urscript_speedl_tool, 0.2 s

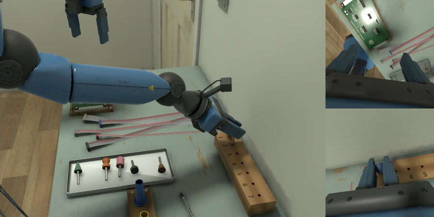R 184 506 601, 78 62 12, 15 0 -99, 18. L -214 360 854, 2 100 1, 87 -2 -49, 94. Base. Camera 596, 0 59 81, 100 0 0

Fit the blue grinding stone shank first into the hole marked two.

speedl(in_tool([-0.019, 0.003, 0.015, 0.00, 0.00, 0.00]), a=5) # right
rq_move(255) # right
speedl(in_tool([0.000, 0.000, 0.000, 0.00, 0.00, 0.00]), a=5) # left
rq_move(0) # left
set_base([0.000, 0.000, 0.00])
